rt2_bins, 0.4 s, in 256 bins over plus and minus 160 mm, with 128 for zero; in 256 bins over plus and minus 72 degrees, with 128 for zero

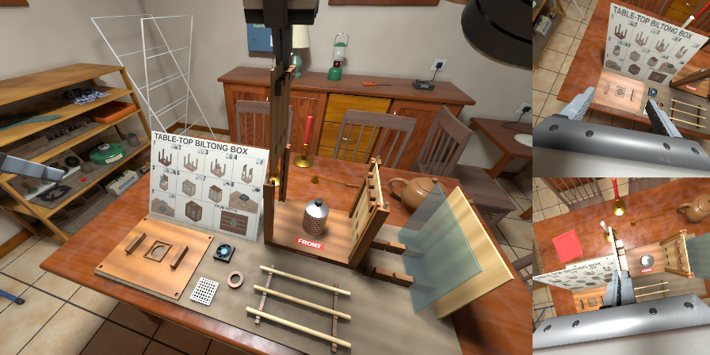R 574 -9 522, 33 -9 -94, -26 -97 0, 3. L 361 398 405, 56 -10 -82, -18 -98 0, 90. Base. Camera 125 4 608, 76 4 -65, 5 -100 0

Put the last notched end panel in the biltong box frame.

0 128 128 119 128 128 128 255 128 128 128 128 128 128 47 128 128 128
